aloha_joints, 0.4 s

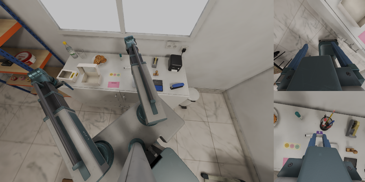R joints 26 57 57 -8 -63 17, 597 -469 1094, 35 -31 -88, -66 -75 0, 21. L joints 3 94 74 0 -90 0, 619 196 1067, 0 0 -100, 4 -100 0, 80. Torso joints 816. Camera 9 -40 1745, 33 -28 -90, -64 -76 0
[0.047, 0.094, 0.074, -0.001, -1.569, -0.004, 1.00, 0.453, 0.057, 0.057, -0.141, -1.101, 0.305, 0.27, 0.816]

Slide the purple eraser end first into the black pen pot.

[0.046, 0.094, 0.074, -0.002, -1.569, -0.004, 1.00, 0.594, 0.059, 0.059, 0.001, -0.972, 0.015, 0.22, 0.816]
